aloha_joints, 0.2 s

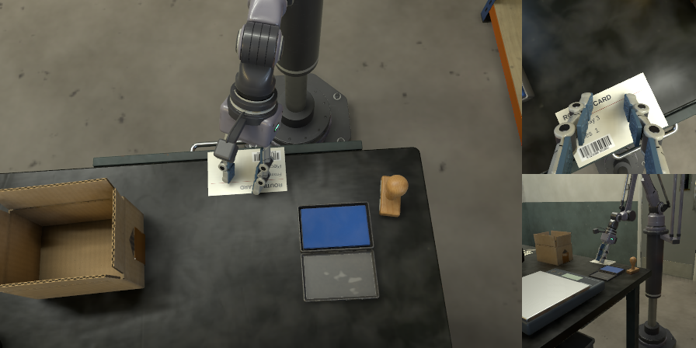R joints -34 37 163 -7 65 -164, 405 241 22, 41 15 -90, 33 -94 -1, 40. Camera 547 470 751, -21 -27 -94, -67 74 -6
[-0.589, 0.640, 2.846, -0.115, 1.133, -2.860, 0.38]

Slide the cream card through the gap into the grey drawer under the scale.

[-0.589, 0.645, 2.857, -0.116, 1.145, -2.860, 0.37]
